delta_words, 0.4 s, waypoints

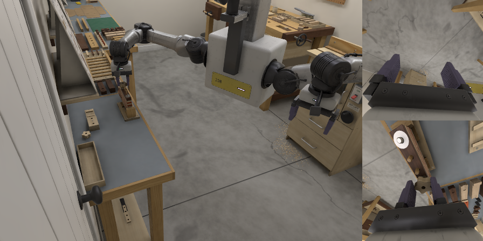R -275 636 1195, 0 100 0, -98 0 -18, 35. L 402 468 654, 0 100 0, -76 0 65, 94. Base. Camera 784, 1 59 81, 100 -2 0

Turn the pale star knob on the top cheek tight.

R left 1 away 1 tipaway 0 open 11 L right 0 B501499500
